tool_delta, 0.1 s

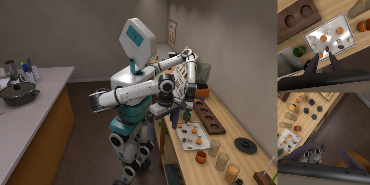R 100 572 588, 0 100 0, -83 0 -56, 128. L 330 815 978, 0 100 1, -25 1 -97, 44. Base. Camera 932, -1 51 86, 100 2 0

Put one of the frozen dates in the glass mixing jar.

R500500500 L493515527499500501500 B500500500
